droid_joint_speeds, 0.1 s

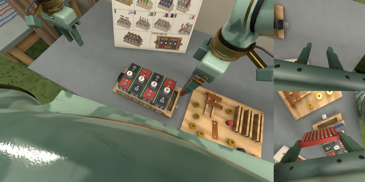R joints 90 32 -75 129 139 -129 72, 341 -103 197, 1 0 -100, -94 34 -1, 99. L joints 91 80 -80 124 130 -115 74, 373 368 174, 0 0 -100, 13 99 0, 42. Torso joints 344. Base. Head 19 68. Camera 118 19 497, 36 12 -92, 32 -95 0

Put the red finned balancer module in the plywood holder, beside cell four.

[-0.34, -0.11, -0.12, 0.19, -0.36, 0.00, -0.20, 0.19, 0.00, -0.01, 0.00, 0.00, 0.00, -0.01, 0.01, 0.61, 0.000, 0.000, 0.000, 0.00, 0.00, 0.00]
